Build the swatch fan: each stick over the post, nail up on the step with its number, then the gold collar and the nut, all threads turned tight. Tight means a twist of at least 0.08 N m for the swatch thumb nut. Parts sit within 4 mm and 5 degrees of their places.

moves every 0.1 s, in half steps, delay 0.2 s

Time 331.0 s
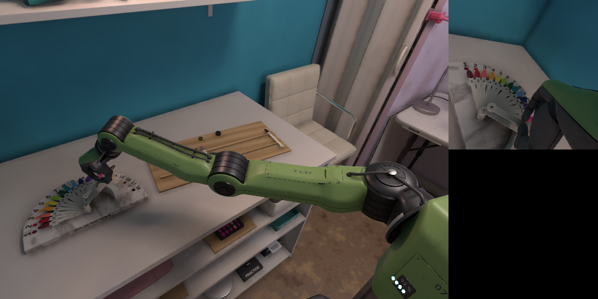C540 R415645378502600500406501535000t518535607i519556608m507543571r490540563e508610359

hold
hold
hold
hold
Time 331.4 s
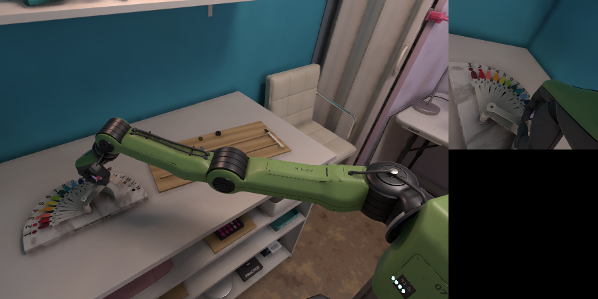C540 R414646378501600500406501533000t518535607i519556608m507543571r490540563e508609359

hold
R499502503
hold
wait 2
R497502499500500500500
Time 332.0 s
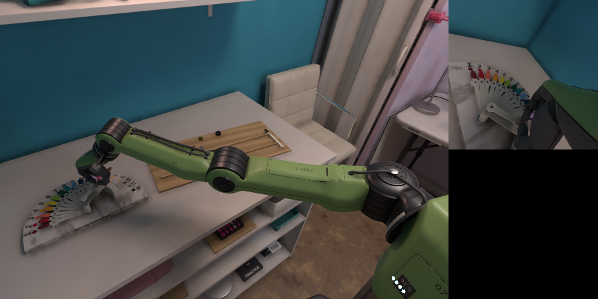C540 R414646379501600500406501533000t518535607i519556608m507543571r490540563e508609359

R497504499
R496506500498500501500
R496508502
R498506501
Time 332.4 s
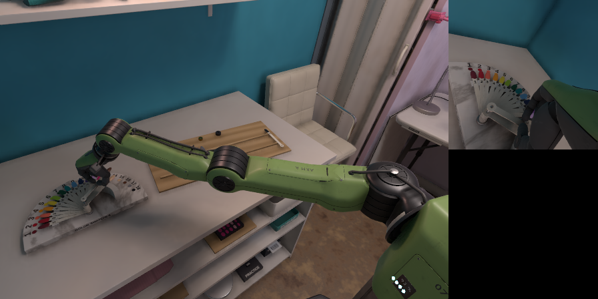C540 R413647378501600500406501533000t518535607i519556608m507543571r490540563e508608359

R500506500
R500506500
R500506500
hold
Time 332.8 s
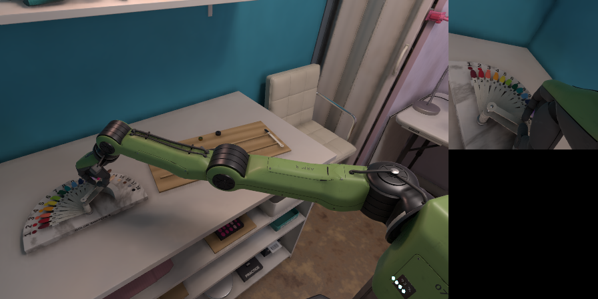C540 R413649379501600499406501533000t518535607i519556608m507543571r490540563e508607359

hold
hold
R505508497500506500500
R513514496500514500500
